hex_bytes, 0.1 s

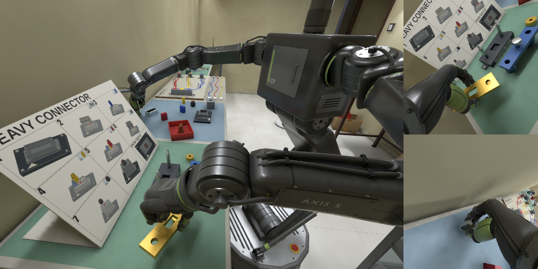R -324 390 859, 5 100 7, -53 -3 85, 8, tips 15 35 124, 24 59 125, 6 58 125, -10 40 63, -21 39 56. L -58 351 240, -4 100 -1, 86 3 -51, 34, tips 15 -22 124, 23 -70 125, 7 -70 125, -10 -43 56, -22 -42 51. Base. Camera 427, 1 51 86, 100 -2 0

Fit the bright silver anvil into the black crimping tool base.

7F77457537F5801769FFF800800800800800800800800800800800800800800800800800800800800800CDC800800800800800800800800800800800800800800800800800800
